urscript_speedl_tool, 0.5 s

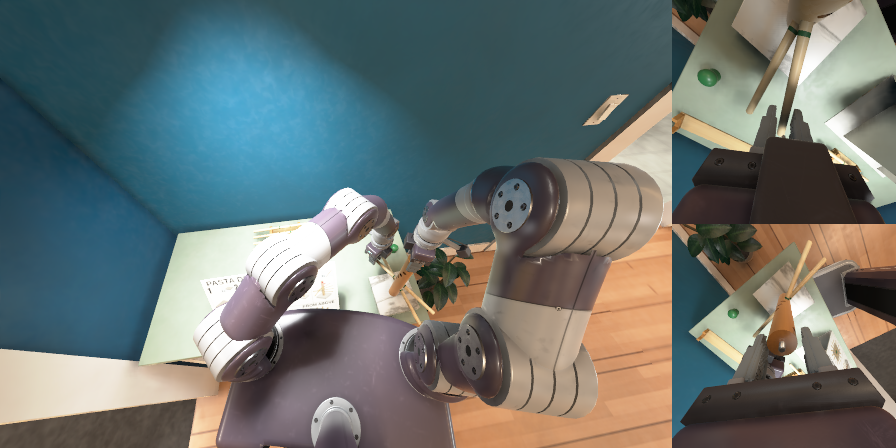R 228 609 292, 0 100 1, -27 1 -96, 47. L 151 788 385, -1 100 -2, -74 -1 -67, 23. Base. Camera 933, 0 82 57, 100 0 0

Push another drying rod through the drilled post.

speedl(in_tool([0.000, 0.001, 0.000, -0.01, -0.01, -0.34]), a=5) # right
rq_move(127) # right
speedl(in_tool([-0.113, 0.091, -0.095, -0.01, 0.03, -0.18]), a=5) # left
rq_move(194) # left
set_base([0.000, 0.000, 0.000])
